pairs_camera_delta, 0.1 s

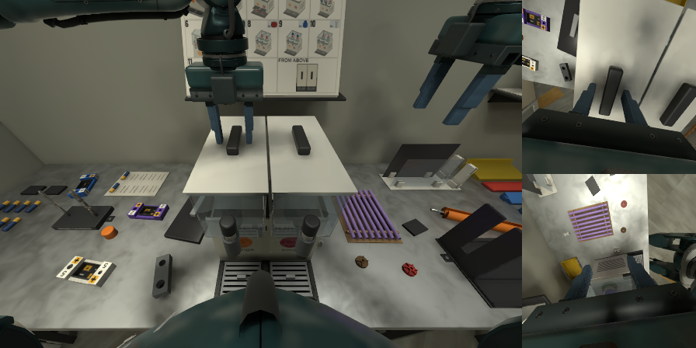R 308 -114 304, 0 76 65, 1 65 -76, 63. L -52 -73 338, 0 75 66, 100 -1 0, 46. Base. Head 0 41. Camera 533, 0 -75 -66

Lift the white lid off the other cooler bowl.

R: position x=+0 y=+0 z=+0 | L: position x=+0 y=+0 z=+0 grip=-40 | base forward=+0 left=+0 turn_left=+0.0 | head pan=+0.1 tilt=-0.1
